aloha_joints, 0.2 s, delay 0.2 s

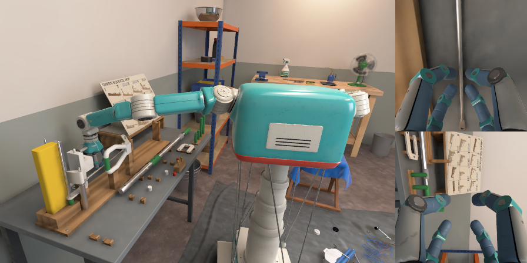R joints 81 34 -96 123 123 26 -4, 306 126 215, 3 100 -2, 71 0 70, 42, tips 0 -28 123, 28 0 123, 0 28 123, -28 0 123. L joints -55 75 26 46 110 -73 -129, -46 826 27, -1 -6 -100, -57 82 -4, 21, tips 0 17 123, 17 0 123, 0 -17 123, -17 0 123. Torso joints 389. Base. Camera -920 295 584, 93 7 -37, 9 -99 4
[-0.961, 1.303, 0.450, 0.804, 1.920, -1.268, -2.252, 0.16, 0.000, 0.017, 0.123, 0.017, 0.000, 0.123, 0.000, -0.017, 0.123, -0.017, 0.000, 0.123, 1.421, 0.600, -1.670, 2.147, 2.146, 0.448, -0.065, 0.33, 0.000, -0.028, 0.123, 0.028, 0.000, 0.123, 0.000, 0.028, 0.123, -0.028, 0.000, 0.123, 0.389, 0.000, 0.000, 0.000]

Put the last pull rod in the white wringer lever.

[-0.931, 1.294, 0.426, 0.796, 1.908, -1.256, -2.234, 0.17, 0.000, 0.018, 0.123, 0.017, 0.000, 0.123, 0.000, -0.018, 0.123, -0.017, 0.000, 0.123, 1.421, 0.600, -1.670, 2.147, 2.145, 0.448, -0.065, 0.33, 0.000, -0.027, 0.123, 0.027, 0.000, 0.123, 0.000, 0.027, 0.123, -0.028, 0.000, 0.123, 0.389, 0.000, 0.000, 0.000]
